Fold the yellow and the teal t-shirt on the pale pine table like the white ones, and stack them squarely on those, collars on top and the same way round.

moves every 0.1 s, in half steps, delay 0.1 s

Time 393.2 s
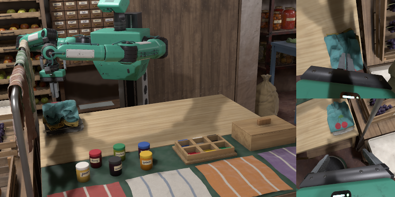C518 R363612726514585449402505481110e295588820 L385626644500600500400500505004e470582679

L506514499500468500500
L506514499500470500500
L504514499500474502500
L504514499500476502500
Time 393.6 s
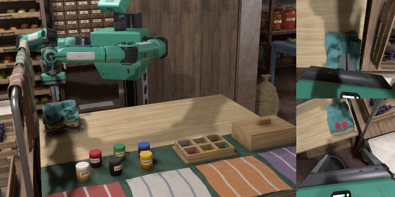C518 R363612726514585449402505481110e295588820 L385629643500600500401500483004e471584679

L504512501500478500500
L504510501500480500500
L502506500500488500500
hold
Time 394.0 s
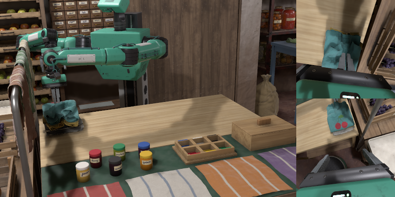C518 R363612726514585449402505481110e295588820 L386632643500600500405500469004e471585678

hold
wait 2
L504502501
L504508501
L504516501
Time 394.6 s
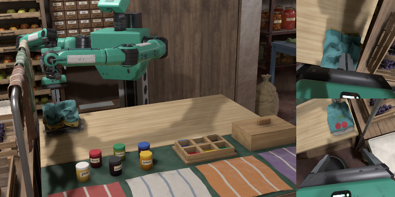C518 R363612726514585449402505481110e295588820 L386633643500600501405500467004e471586678

L504522501498500500500
L504526501
L504528499
L504530499
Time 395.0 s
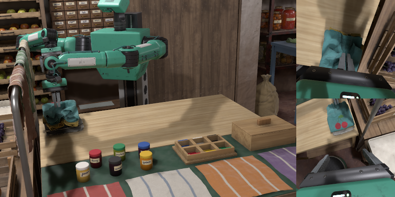C518 R363612726514585449402505481110e295588820 L386637643500600500405500468004e472588678

L504530499
L504528501
L504524501e502508502
L504518501
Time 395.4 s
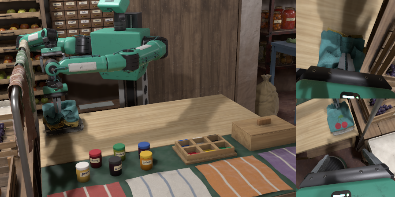C518 R363612726514585449402505481110e295588820 L386644642500600500405500467004e472592678

L504510501500500502497
hold
hold
L502498502500500500507
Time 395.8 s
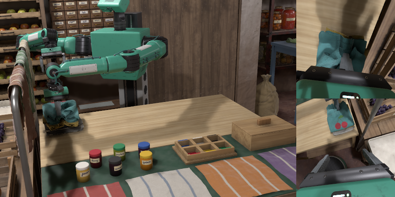C518 R363612726514585449402505481110e295587820 L386647642500600500405500467000e473592677

hold
hold
hold
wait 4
L506498499500500500538
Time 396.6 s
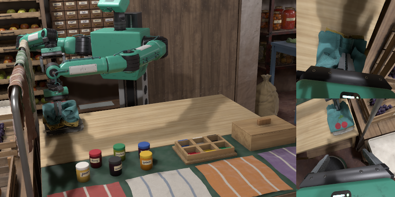C518 R363612726514585449402505481110e295587820 L386647642500600500405500467004e473592677

L511498496
L513498495
L512498494
L509498498
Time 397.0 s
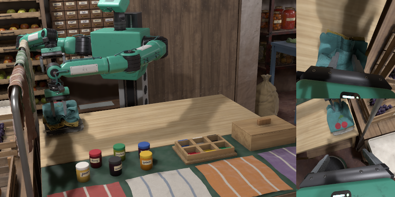C518 R363612726514585449402505481110e295587820 L388647641500600500405500467042e474592677

hold
hold
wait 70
L506498493500500500540
L507498487500500500540
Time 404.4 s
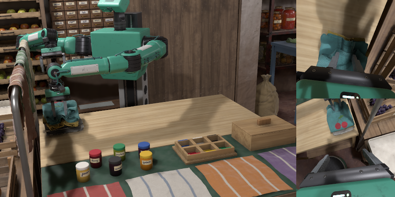C518 R363612726514585449402505481110e295587820 L389647641500600500405500467049e475592677

L510498484500500500537
L509498486
L509498490
hold
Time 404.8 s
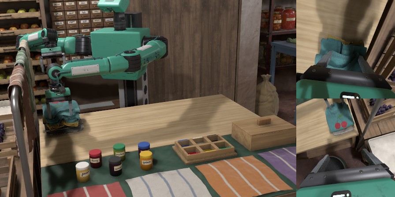C518 R363612726514585449402505481110e295587820 L390647637500600500405500467086e474593677

hold
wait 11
L502500500
L500504500
L498506500
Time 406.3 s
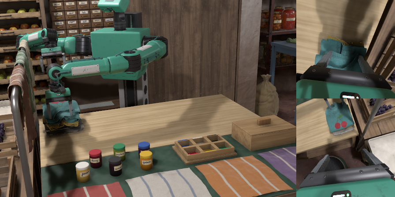C518 R363612726514585449402505481110e295587820 L390647637500600500405500467086e474593677

L498504498
L497500495
L495498497
L493498496500500502500
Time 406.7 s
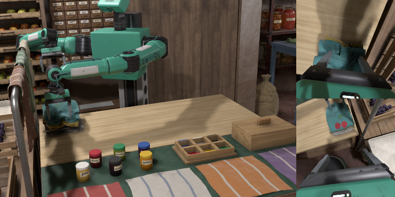C518 R363612726514585449402505481110e295587820 L388648636500600500405500467086e472593678

L495498497
hold
hold
hold
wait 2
